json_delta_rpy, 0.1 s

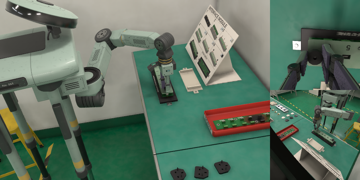R 594 49 73, 0 0 -100, 7 100 0, 26. Base. Camera 252 -1074 939, 13 79 -59, 96 -24 -11

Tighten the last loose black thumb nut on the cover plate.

{"arm": {"position": {"x": 0.0, "y": 0.3, "z": -0.1}, "rotation": {"roll": 0.0, "pitch": 0.2, "yaw": -5.2}, "grip": 0.31}}
